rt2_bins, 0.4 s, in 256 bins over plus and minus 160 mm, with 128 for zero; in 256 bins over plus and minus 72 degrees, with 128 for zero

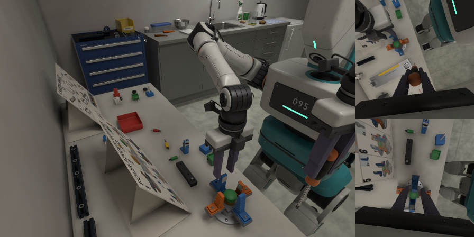R 404 -26 146, 0 0 -100, -100 5 0, 41. L 333 167 305, 0 0 -100, -97 25 0, 30. Base. Camera 726 263 636, -40 -71 -57, -86 50 -2

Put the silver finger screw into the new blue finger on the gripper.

0 142 99 127 128 128 129 194 128 128 128 128 128 128 255 128 128 128
